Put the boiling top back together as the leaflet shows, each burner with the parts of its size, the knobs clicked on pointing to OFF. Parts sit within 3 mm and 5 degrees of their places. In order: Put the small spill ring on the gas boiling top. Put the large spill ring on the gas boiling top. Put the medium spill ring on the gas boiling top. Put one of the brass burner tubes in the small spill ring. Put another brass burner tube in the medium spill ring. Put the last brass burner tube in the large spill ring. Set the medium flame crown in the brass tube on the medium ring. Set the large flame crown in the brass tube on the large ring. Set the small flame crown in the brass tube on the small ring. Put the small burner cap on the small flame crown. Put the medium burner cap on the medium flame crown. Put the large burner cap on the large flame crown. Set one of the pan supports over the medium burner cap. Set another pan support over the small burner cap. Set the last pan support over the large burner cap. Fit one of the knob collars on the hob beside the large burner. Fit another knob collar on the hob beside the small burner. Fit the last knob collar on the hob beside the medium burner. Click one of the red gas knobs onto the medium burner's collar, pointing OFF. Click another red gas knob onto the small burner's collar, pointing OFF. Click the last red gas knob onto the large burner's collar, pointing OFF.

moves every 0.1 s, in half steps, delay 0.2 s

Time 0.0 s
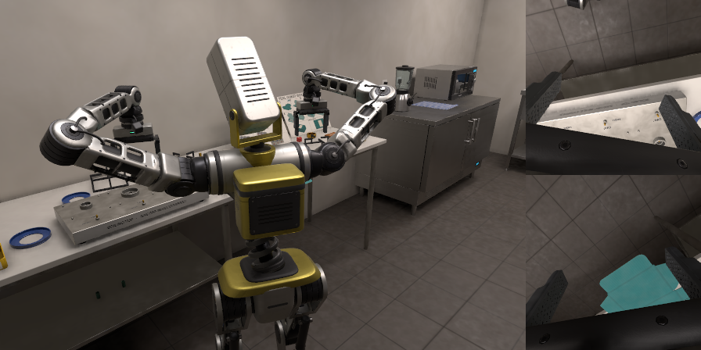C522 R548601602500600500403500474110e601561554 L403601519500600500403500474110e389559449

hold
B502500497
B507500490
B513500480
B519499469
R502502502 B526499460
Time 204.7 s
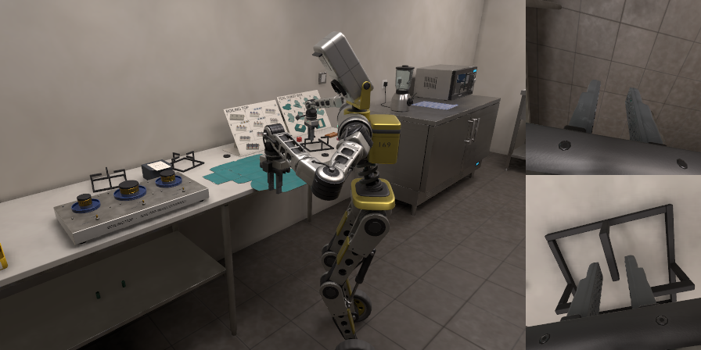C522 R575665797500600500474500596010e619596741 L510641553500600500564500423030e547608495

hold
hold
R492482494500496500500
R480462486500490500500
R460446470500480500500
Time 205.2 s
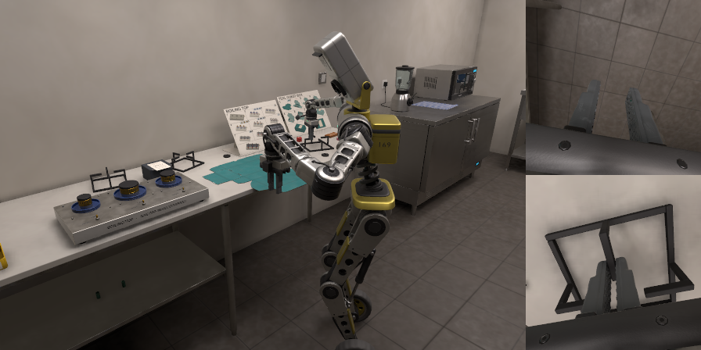C522 R575665797500600500473500596008e619596741 L510641553500600500564500423030e547608495

R442438454500472500500
R430440446500468500500
R426446444500466498500
R424450444500464498500
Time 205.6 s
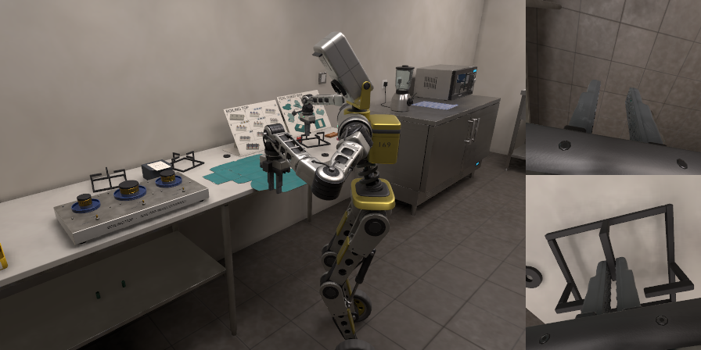C522 R564654789500600500457500590008e618595741 L510641553500600500564500423030e547608495

R424452444500464500500
R424450444500464500500
R426450444500464500500
R426450444502464500500e446494502 Le500502500
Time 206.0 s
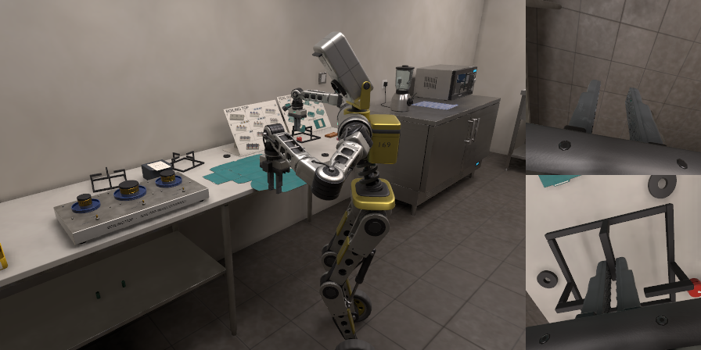C522 R550644778500600500436500577008e612597742 L510641553500600500564500423030e547608495

R426452444502464500500
R434454450500468500500
R446464458500474500500
R460472470502482500500
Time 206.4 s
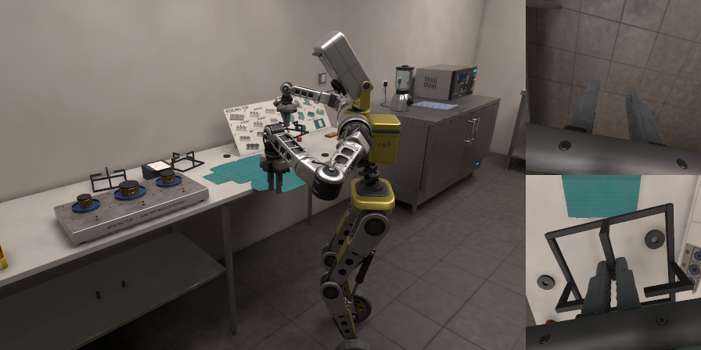C522 R531633764500600500415500553008e596596742 L510641553500600500564500423030e547609495

R474480480502488500500
R488488490500494500500
hold
R500496500502500500500
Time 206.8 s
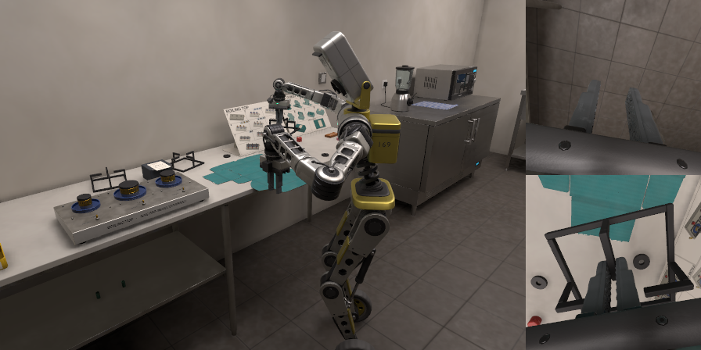C522 R524628758500600500409500542008e590595741 L510641553500600500564500423030e547609495

hold
B500500501
B500500506
B500500516
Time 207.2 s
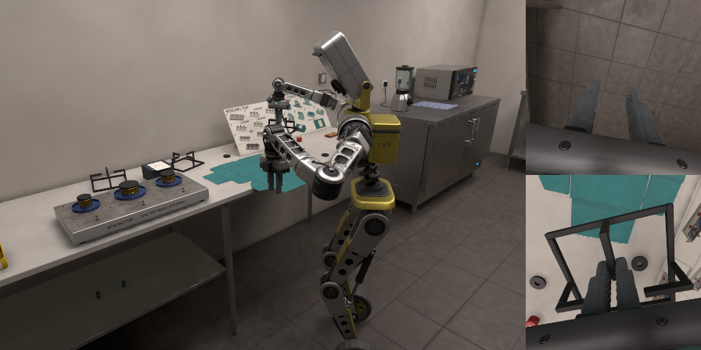C522 R523628758500600500409500542008e590595741 L510641553500600500564500423030e547609495

B500500527
B500500538
R498496498 L502500498 B500500548
B500500556
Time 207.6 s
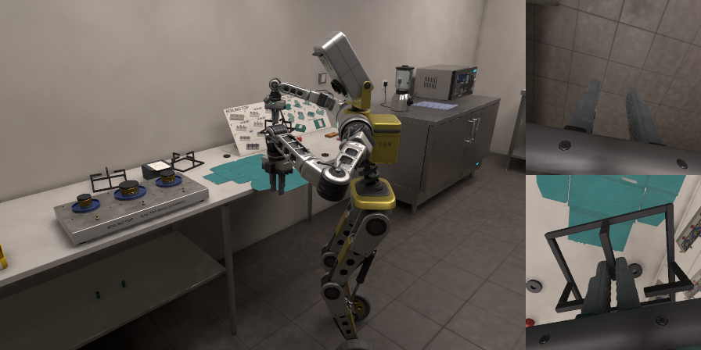C522 R517628754500600500407500538008e584595741 L513641549500600500568500426030e552609492

B500500563
R500496498 L500500498 B500500569
B500500573
L502500498 B500500576
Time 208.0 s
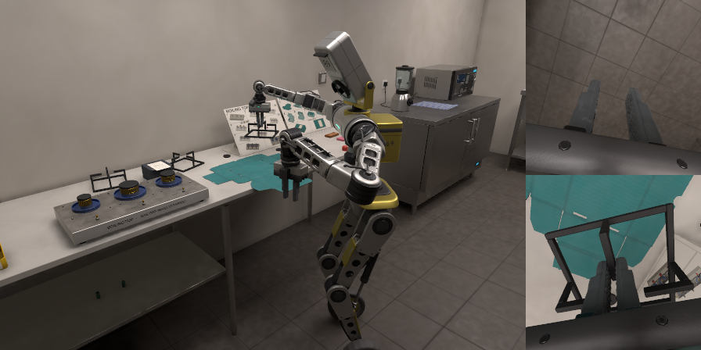C522 R490628734500600500402500519008e555595733 L527641532500600500581500441030e580608483

B500500577
R502496498502498500500 B500500576
B500500573
R500496500502500500500 B500500569
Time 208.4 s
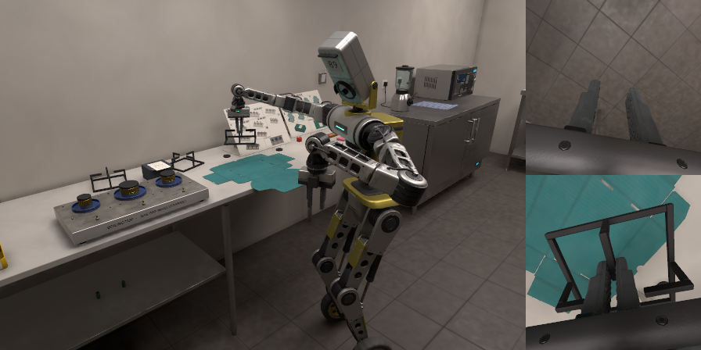C522 R467628707500600500400500498008e535595722 L545641517500600500591500459030e604608481

B500500563
R502496502 B500500556
L500500500 B500500548
B500500538
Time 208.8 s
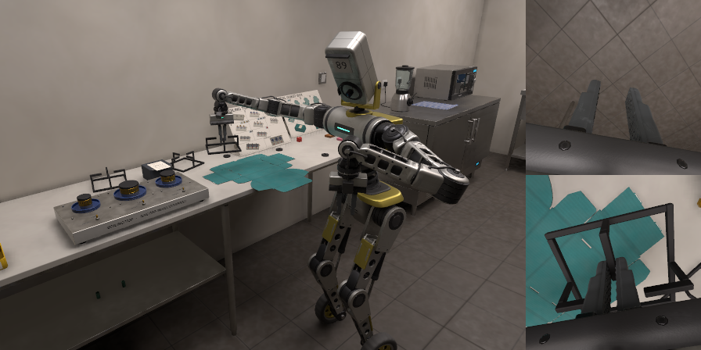C522 R449628672500600500403500474008e509595700 L569641506500600500598500482030e637608485

R500496502 B500500528
L498500500 B500500517
R502496504 B501500506
B508500500
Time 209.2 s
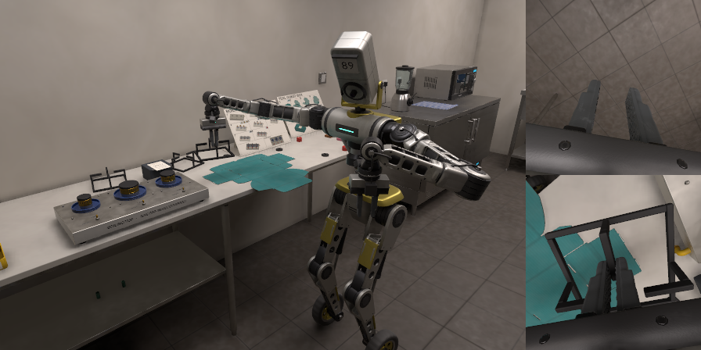C522 R443628655500600500407500464008e501595691 L581641502500600500600500492030e648608488

B519500499
B532500500
B544500500
B552500500
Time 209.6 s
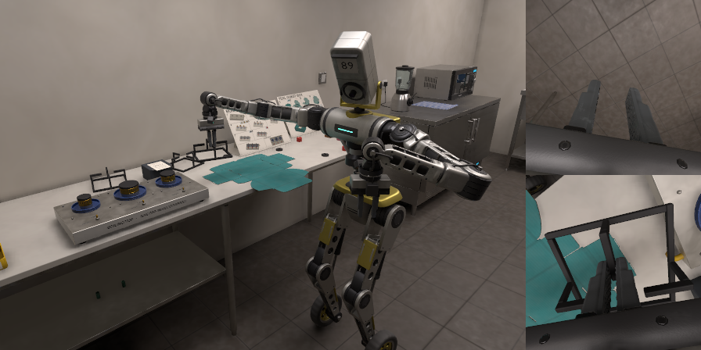C522 R439628652500600500407500464008e495595687 L577641499500600500600500493030e642609484

B558500500
B561500500
B561500499
B559500499
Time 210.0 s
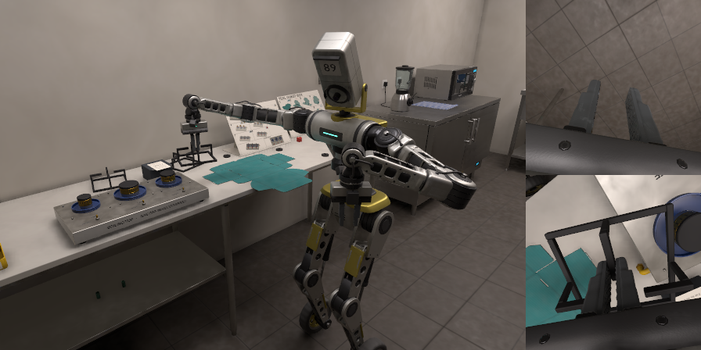C522 R422628640500600500407500464008e480595676 L560641487500600500600500493030e627609473

B553500500
B545500500
B535500500
B524500500
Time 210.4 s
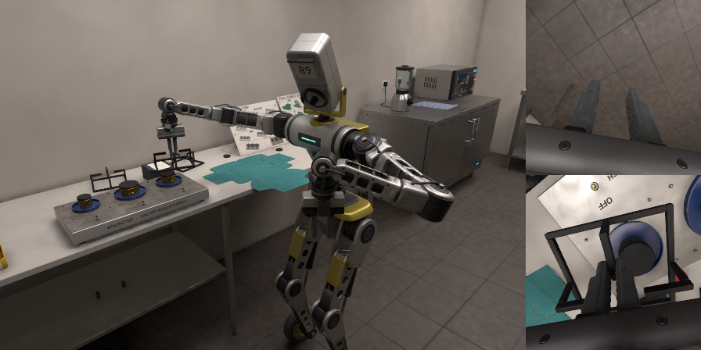C522 R398628623500600500407500464008e455595658 L536641471500600500600500493030e601609455

B511500500
B502500492
B499500478
R502494504 L500500502 B500500465
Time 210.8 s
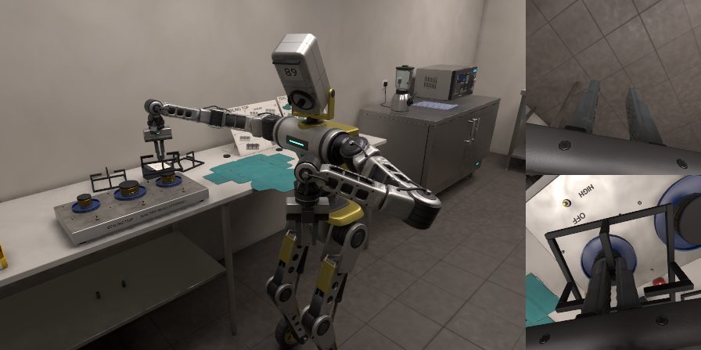C522 R391628618500600500407501464008e449595655 L528641465500600500600500492030e596609451

B500500463
B500500474
hold
R500496496 L502500498
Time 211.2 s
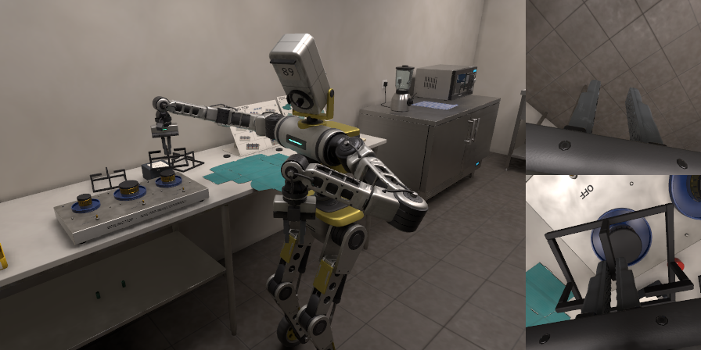C522 R397628635500600500404500473008e459595666 L518641469500600500598500482030e582609448

hold
hold
hold
hold
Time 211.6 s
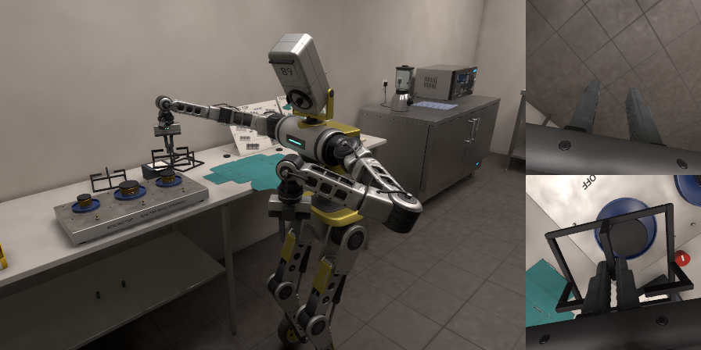C522 R397628635500600500403500474008e459595665 L517641469500600500598500482030e583609448

hold
R500496494502492500500
R500496488502484500500
R500496482502476500500
R502496480502470500500
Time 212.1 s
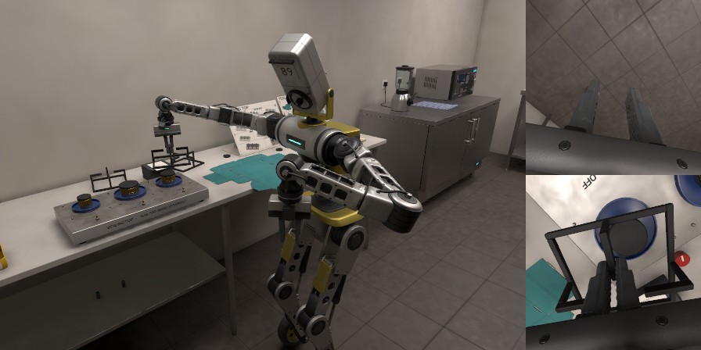C522 R397628635500600500405500470008e458595665 L517641469500600500598500482030e583609448

R502498478500468500500
R500498478500470502500
R500500480502474502500
R500502484502478500500
